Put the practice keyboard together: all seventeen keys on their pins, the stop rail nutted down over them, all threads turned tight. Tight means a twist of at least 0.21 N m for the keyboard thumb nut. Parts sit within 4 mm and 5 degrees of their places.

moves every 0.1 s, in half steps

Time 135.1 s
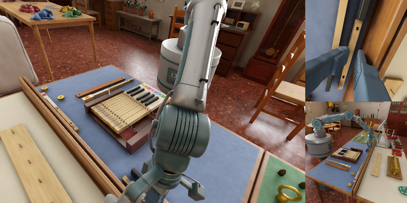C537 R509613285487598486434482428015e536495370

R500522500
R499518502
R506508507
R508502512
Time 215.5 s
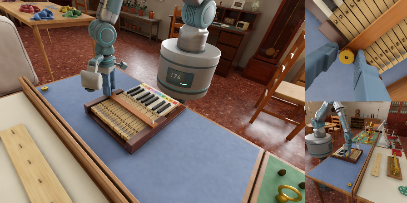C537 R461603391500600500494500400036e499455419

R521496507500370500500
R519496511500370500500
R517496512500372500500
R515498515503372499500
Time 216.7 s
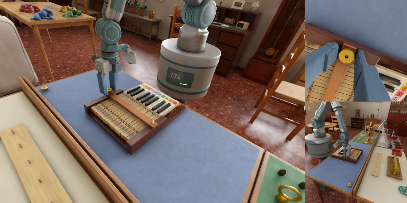C537 R463603399500600500550500587036e498453423

R489498506500408500500
R494498499499432502500
R496498494499452502500
R498496495502474501500
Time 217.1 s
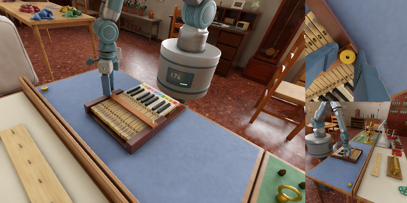C537 R461603399500600500500500600036e498454424

R501496498
hold
hold
R503498499499502502464
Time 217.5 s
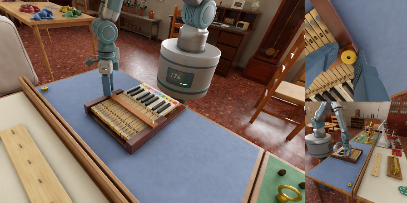C537 R461603399500600500496500600036e498454423

hold
hold
hold
hold
R502498501498500499500
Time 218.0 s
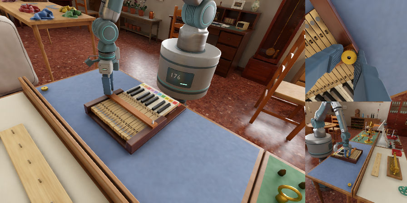C537 R461603399500600501496499600027e498454423

R504498502498514499500
R506498501498540499500
R512498499497574501500
R514498498497604501500
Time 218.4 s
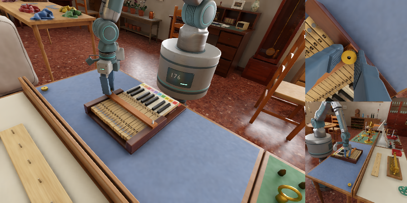C537 R462603399500600500522500598027e498453423

R516498494498620499500
R515498491498628499500
R511498490498628499500
R507498488496628498500
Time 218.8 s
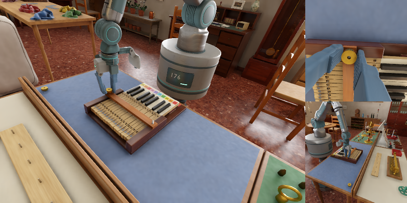C537 R464603397499600501588500547027e499453422

R506498487496628500500
R502498486497630501500
R499498487498630499500
R497498488497630501500
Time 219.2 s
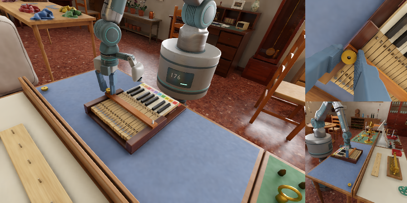C537 R464603394500600501592500460027e500454420

R493498490497628501500
R491498491497628501500
R489498495497628501500
R487496499497630501500
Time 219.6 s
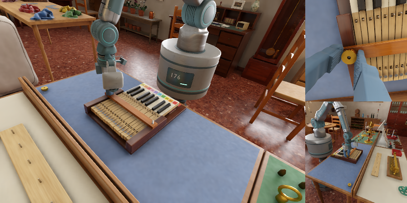C537 R462603392500600500527500404027e499455420

R488496501497630501500
R489496506497628501500
R490496509499628502500
R491498511500630500500
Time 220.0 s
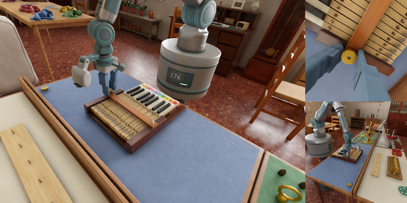C537 R459603392500600500442500419027e498456421

R494498513500630500500
R496496514500628500500
R500496515500628500500
R503496517500628500500
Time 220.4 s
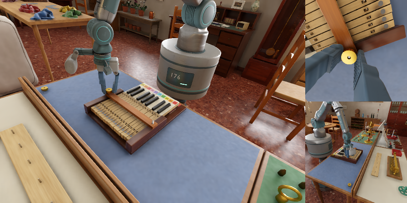C537 R458603395500600499400500495027e497455422

R506496516500618500500
R508496512503598499500
R508496508501572498500
R507496505501544498500
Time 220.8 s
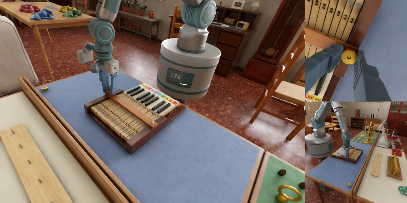C537 R458603397500600500420500560027e497455423

R505496502500522500510
R504496502500508500509
hold
hold
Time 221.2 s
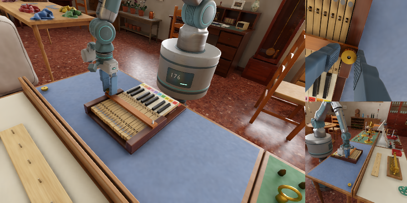C537 R458603398500600500427500568036e497455423

hold
hold
R500498500500490500500
R496498500500474500500
R492498499500446500500
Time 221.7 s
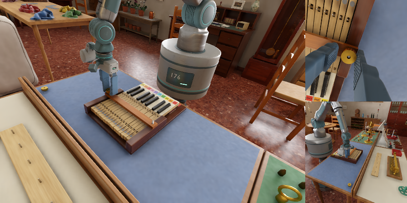C537 R458603398500600500422500562036e497455423

R492496492500412500500
R495496487500388500500
R499496482500380500500
R504498482499378502500
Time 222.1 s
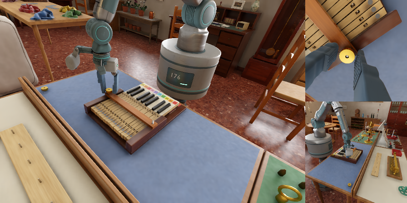C537 R457603395500600500400500498036e496456422

R508498482499378502500
R511498485500378500500
R514498489500380500500
R517498490500380500500
